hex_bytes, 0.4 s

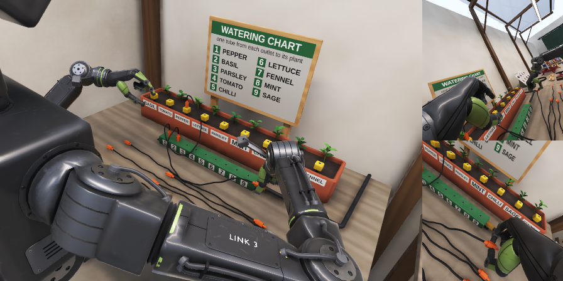R 190 571 620, -19 98 1, 44 7 89, 4, tips 17 29 106, 20 51 108, 6 45 62, -10 43 56, -22 42 51. L -176 411 841, 74 64 -21, -67 74 -8, 22, tips 15 -21 125, 15 -72 126, 6 -43 74, -10 -40 66, -21 -39 60. Base. Camera 664, 4 56 83, 100 -8 0

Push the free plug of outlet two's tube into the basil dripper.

CB37E775F8F3989593FFF8008008008008008008008008008008008008008008007FD8027FE800800800C44800800800800800800800800800800800800800800800800800800
